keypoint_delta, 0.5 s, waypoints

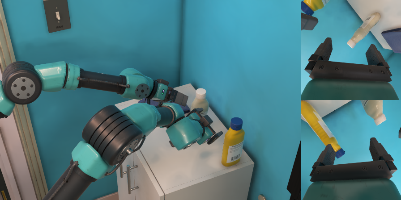R 184 1068 1127, 49 47 73, -61 -42 67, 94. L 82 1063 1250, 83 55 12, -47 55 69, 94. Camera 1261, -1 65 76, 100 1 0

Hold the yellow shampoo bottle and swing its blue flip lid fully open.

R483575483566408441576490475 L468433457484536368492478456
